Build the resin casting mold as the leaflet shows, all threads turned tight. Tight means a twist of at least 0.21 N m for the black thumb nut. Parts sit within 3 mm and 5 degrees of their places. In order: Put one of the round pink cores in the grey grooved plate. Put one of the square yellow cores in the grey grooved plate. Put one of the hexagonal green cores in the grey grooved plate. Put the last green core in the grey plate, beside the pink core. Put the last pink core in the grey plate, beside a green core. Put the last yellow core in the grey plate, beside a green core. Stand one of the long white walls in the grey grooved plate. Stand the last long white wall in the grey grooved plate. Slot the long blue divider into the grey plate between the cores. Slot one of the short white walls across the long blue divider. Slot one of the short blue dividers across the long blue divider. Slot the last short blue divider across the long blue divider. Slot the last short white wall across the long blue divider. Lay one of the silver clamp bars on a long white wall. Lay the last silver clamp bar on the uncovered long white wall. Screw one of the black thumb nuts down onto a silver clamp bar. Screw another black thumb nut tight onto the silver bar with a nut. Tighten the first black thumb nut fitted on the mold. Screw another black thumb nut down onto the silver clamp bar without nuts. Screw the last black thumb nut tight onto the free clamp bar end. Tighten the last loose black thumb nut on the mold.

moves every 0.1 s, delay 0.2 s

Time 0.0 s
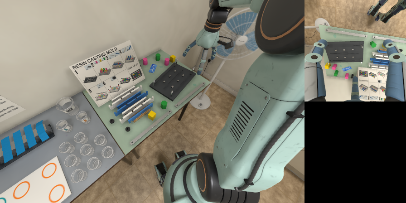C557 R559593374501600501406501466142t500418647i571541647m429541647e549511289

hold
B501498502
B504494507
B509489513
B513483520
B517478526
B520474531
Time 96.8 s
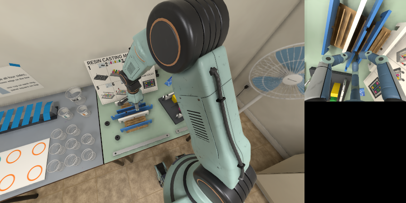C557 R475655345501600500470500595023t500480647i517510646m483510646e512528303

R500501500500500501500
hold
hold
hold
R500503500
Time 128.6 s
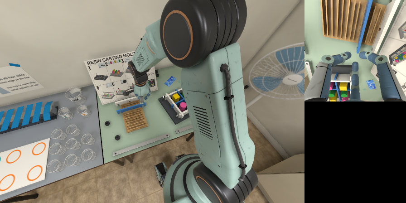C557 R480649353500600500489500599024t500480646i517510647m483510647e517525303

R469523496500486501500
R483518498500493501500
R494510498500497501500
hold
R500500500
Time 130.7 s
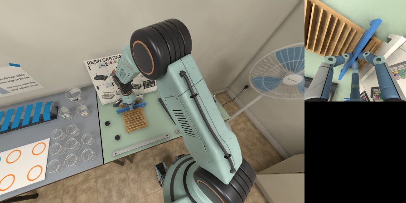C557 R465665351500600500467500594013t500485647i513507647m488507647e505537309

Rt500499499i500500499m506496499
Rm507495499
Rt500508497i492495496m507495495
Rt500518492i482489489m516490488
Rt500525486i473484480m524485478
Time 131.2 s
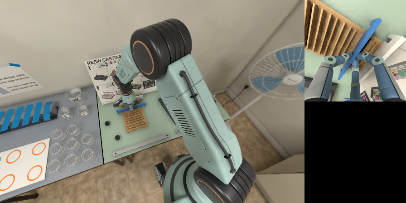C557 R465665351500600500467500594008t500484647i510506646m494505648e505537309

Rt500525485i475484480m524483478
Ri477484481
Rt500524486i476485480
Rt500523486m523483479
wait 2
R500491500
R500480500
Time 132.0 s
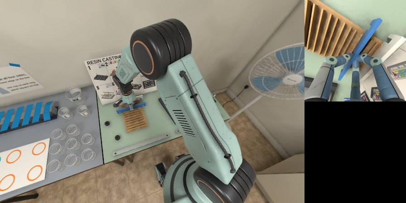C557 R465665351500600500467500594002t500487646i505505645m495505646e505538309

R500465500
R503454501499499500500
R512454503499494500500
R525464505500489500500t500524485m522482479
R540479508500482500500
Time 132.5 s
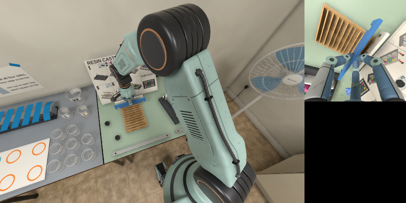C557 R467646352500600500463500593002t500487646i505505645m495505646e512527302

R552491510500475500500
R558498512500472499500
R558500512500472499500
R559500512500472499500
R559500512500472499500
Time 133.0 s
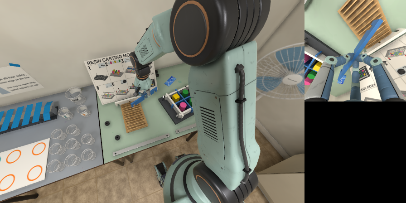C557 R495640357500600500427500568002t500487646i505505644m495505646e526520300

R559501512500472499500
R559500512500471499500
R559500512500471499500t501524486m522481480
R559500512500472499500
R559500512500472499500
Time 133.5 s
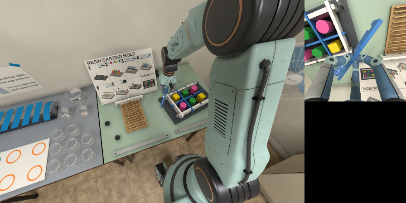C557 R528640364500600500402500520002t500487646i505505644m495505646e538518301

R559500513500471499500
R559501513500472499500
R557503512500473499500
R549510510500476499500
R537518508500482499500
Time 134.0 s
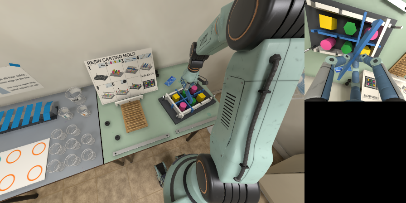C557 R560640370501600500405500468002t500487646i505505644m495504646e550520306

R521522505500489499500t501524485m521481480
R509520503
R502511501501499500500
R500503500
hold
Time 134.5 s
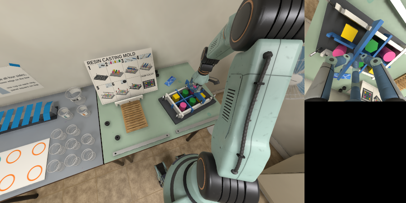C557 R571649373501600500413501451002t500487646i505505644m495504646e556526313

hold
R500500500
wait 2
R500502499500497499500t501524485m520480480
R501506499500495498500
R501510499
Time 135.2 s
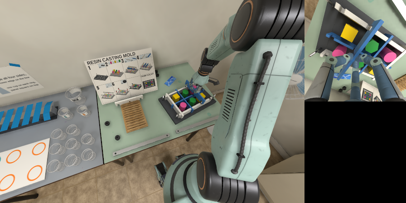C557 R571650373501600500413501450002t500487646i505505644m495504646e555526313

R500514499
R500516500
R500515500
R500511500
R500507500
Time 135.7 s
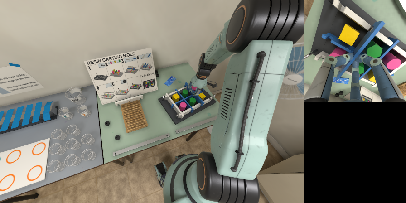C557 R571657372503600500415502448002t500487646i504505644m494504646e556529317

R500505499
hold
hold
R500502500t501524485m520480481
R500499500
R500493500t501524485
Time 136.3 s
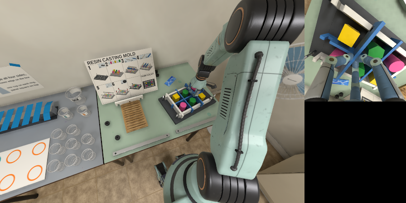C557 R571658373503600501415503448002t500487646i504505644m494504646e556530317

R500487500t501525485
R500483500t501525485
R500483500t501525485
R500488500t501525485
R500493500t501525485
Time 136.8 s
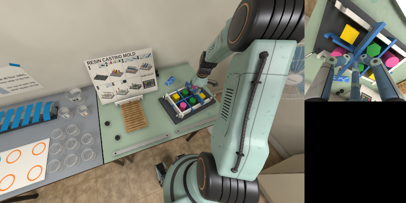C557 R571652372503600500415502448002t500487646i504505644m494504646e555526314

R500497500t501525485
Rt501525485
Rt501525485
Rt501525485
Rt501525485
Rt501525485
Rt501525485
Rt501525485
R500500500500499500500t501525485
R500502499501496501500t501525485
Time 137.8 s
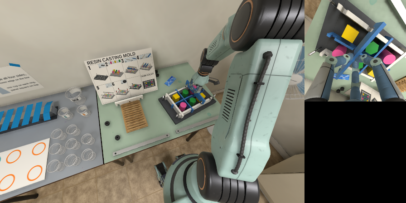C557 R571650372503600500415502448002t500487646i504505644m494504646e555525313

R500505499502493501500t501525485
R500510499t501525485m520480482
R500515499t501525485
R500517500t501525485
R500515500t501525484m520480481
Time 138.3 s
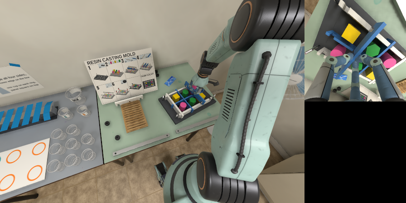C557 R571654372502600502419503442002t500487646i504505644m493504646e556527314

R500511500t501525484
R500507500t501525484
Rt501525484
Rt501525484
R500505500t501525484
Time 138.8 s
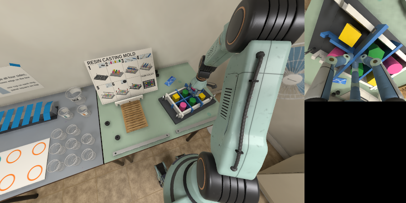C557 R571658372502600503419503442002t500487646i503506644m493504646e556529317

Rt501525484
Rt501525484
R500503500t501525484
R500500500t501525484
R500494500t501525484
R500487500t501525484m521481481
R500483500t501525484
R500484500t501525484
R500488500t501525484
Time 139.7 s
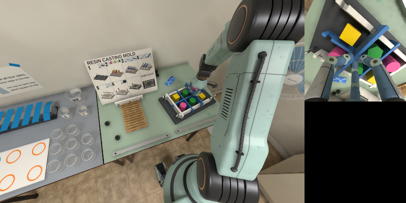C557 R571654372502600502419503442002t500487646i503506644m493504646e556527314

R500492500t501525484
Rt501525484
R500499500t501525484
Rt501525484
Rt501525484
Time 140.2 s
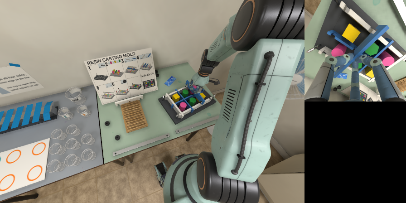C557 R571650372502600502418503442002t500487646i503506644m493504646e555525312

Rt501525484
Rt501525484
Rt501525484
Rt501525484
R500500500500499500500t501524485i481485483m520482483
R500502500501495500500t501521487i483486486m517484486
R501505500502491500500t501520489i485487488m515485488
R501511500501493501500t501519489i486488489m513486489
R501515500t501518490i487489489m512487490
R500513500t501517490i488489490m511487491
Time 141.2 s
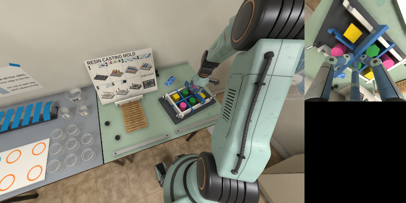C557 R571652372501600504424503435003t500487646i503506644m493504646e556526313

R500509500t501517491i488489491
Rt501517491i489489491m511488492
Rt501517491
R500500500t501516491m510489492
Rt501516491
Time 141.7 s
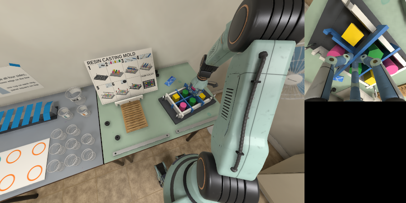C557 R571657372501600504424503435003t500486646i503506644m492504647e557528315

Rt501516492m510489493
Rt501516492
Rt501516492
Rt501516492m510490493
Rt501516492
R500500499501501499500t501516492
Rt501516492
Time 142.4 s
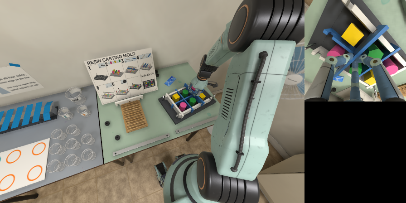C557 R571657372501600504424503435003t500486647i503506644m492504647e557528315

R499501499500501499500t501516492
R499503500t501516492
R500504500t501516492
R500504500t501516491m510491493
R500504500
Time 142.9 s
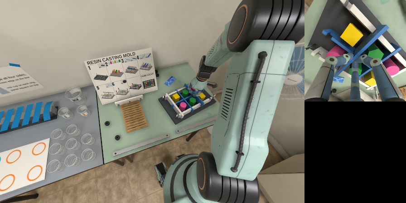C557 R571658372502600504423504436003t500486647i503506644m492504647e556528316

R500504500
hold
Rt501516491i489488490m510491493
hold
R500501500
Rt501512494i491491493m508493495
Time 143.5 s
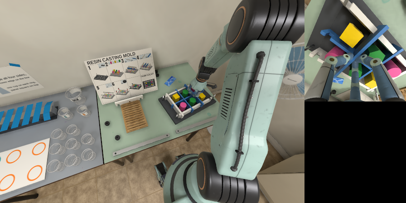C557 R571659372502600504423504436003t500486647i503506644m492504647e556529316

Rt500504498i497497498m503498499
Rt500499500i501501500m499501500
Rt500497500i503502500m497502500
Rt500496500i504502500m495503500
Rt500495499i507502501m491505500
Ri508502501m491505500
Ri507501502m492505501
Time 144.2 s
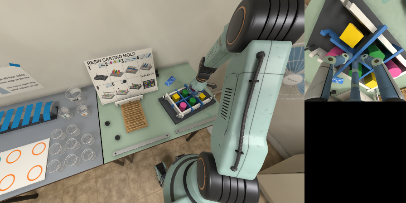C557 R571659372502600504423504436010t500482647i507508644m490505646e556529316

Rt500502500m498502500
Ri503500501
Rm500500501
hold
hold
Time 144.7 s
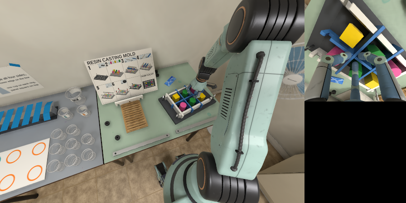C557 R571659372502600504423504436020t500482646i515509646m484509646e556529316

R500492500
R498483500500501500500
R490476499500505500500
R478475499500511501500t500496500i504502500m497502500
R462483498500519501500
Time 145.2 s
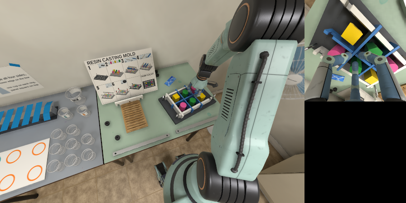C557 R569653372502600504421504439020t500482646i515509646m484509647e555525313

R449494498500525501500t500497500
R442499498499528501500
R441500497499529502500
R440500497500530502500
R440501497500531502500
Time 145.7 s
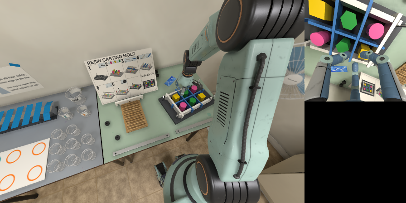C557 R542648370502600503402503480028t500478646i519511646m481511647e543522309

R440501498499531501500
R440500498499530501500
R441500498500530502500
R440501497500531502500
R440501497500530501500
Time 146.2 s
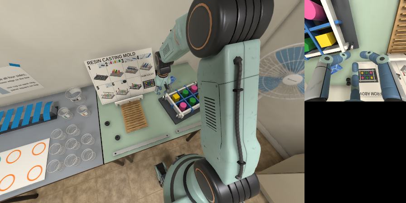C557 R509649369502600502407501536028t500478646i519511646m481511647e529525309

R440501497499530501500
R441500498499530502500
R441502498500530502500
R444511497500529501500
R450520498500526501500
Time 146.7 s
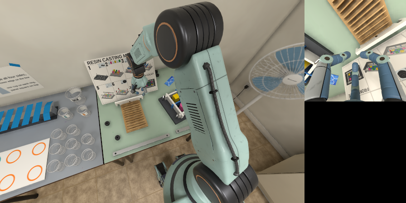C557 R476649367501600501441500581028t500478646i519511646m481511647e514533310

R466522499500517501500
R481519499500510501500
R493512500
hold
hold
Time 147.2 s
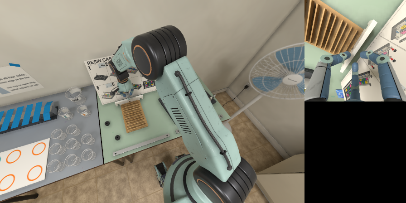C557 R460658366501600500467500594028t500478646i519511646m481511647e504543313

R500500500500500500500
R500500500
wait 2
R501503501
R501506501499500501500
R501511501
R500514501
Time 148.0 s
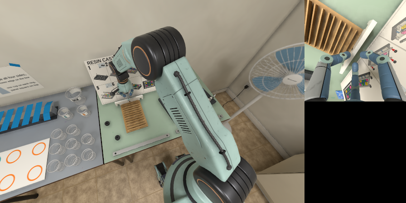C557 R460659367500600500467500594028t500478646i519511646m481511647e504544314

R500512500
R500507500
R500503500
R500501500
Rt500505500i496498500m505497500
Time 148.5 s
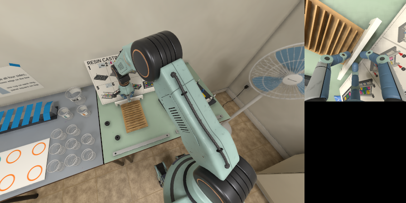C557 R460665367500600499467501594028t500478646i519511646m481511647e503547316

hold
Ri496498500m505497500
Rt500505500i496497500m505497499
Rt500499500i496497500m503498499
Rt500499500i496497500m501500500
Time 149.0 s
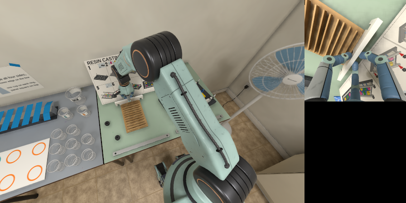C557 R460665367500600499467500594019t500482647i516509647m485509647e503547316

Ri495497500
Rt500501500i495497500
Rt500502499i498499499m501499499
Rt500509496i491494494m510493494
Rt500516492i483489488m519489488
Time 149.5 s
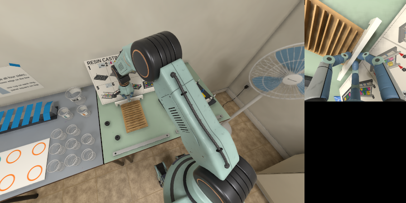C557 R460665367500600499467500594016t500481647i511507648m486508647e503547316

Rt500520489i479486483m523486484
Ri484487487m516488489
Rt500520489i485487487m513488490
Rt500519490i483488486m516488488
hold
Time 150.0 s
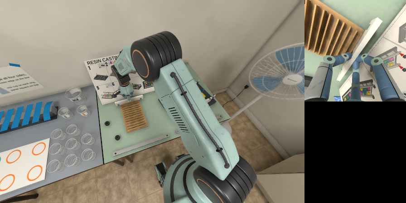C557 R460665367500600499467500594006t500483646i506506644m494506643e503547316

hold
R500493500
R501483500
R504469500500501500500
R509458501500503500500
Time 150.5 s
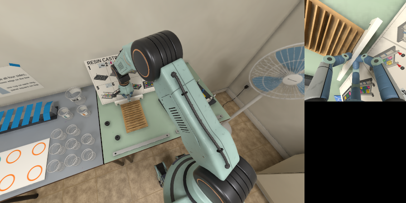C557 R460662367499600500467500594006t500483646i505506644m494506643e504545315

R521449503500507500500
R534447505500511500500
R545451506499514500500
R552458507499516500500
R555473507499517499500
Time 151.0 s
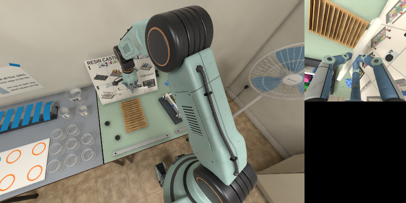C557 R474636369499600500482500598006t500483646i505506644m494506643e517529307

R555486507499517499500
R554495507499516500500
R555499507499517500500
R555500507499517499500
R554500507500517499500
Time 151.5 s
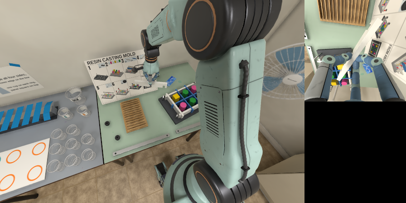C557 R505628373498600499514501599006t500483646i505506644m494506643e531520303

R554500508500517499500
R555500507499517500500
R554500507499516500500
R554500507500516499500
R554500507500517499500
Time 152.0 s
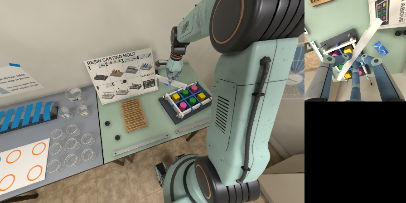C557 R535628376497600498544503590006t500483646i505506644m494506643e542519304

R554500507499517499500
R554502507499516499500
R554506507499516499500
R554516507499517500500
R553527507500517500500
